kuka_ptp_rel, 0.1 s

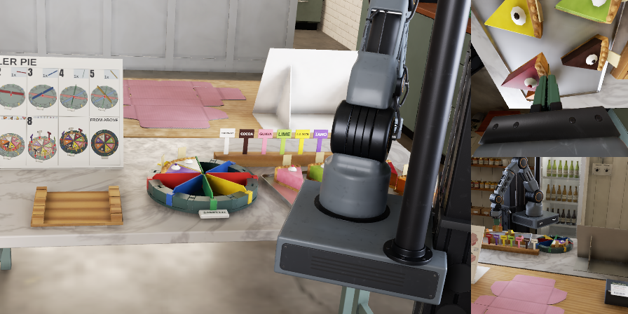R joints 94 24 121 0 35 -131, 31 -382 120, 0 0 -100, 59 -80 0, 1. Torso joints 524. Base. Camera 0 1353 721, 21 -91 -36, -96 -26 8

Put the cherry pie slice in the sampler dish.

PTP_REL {A1 -1.88, A2 -2.17, A3 0.45, A4 0.01, A5 1.60, A6 2.42}
GRIP(0.4)
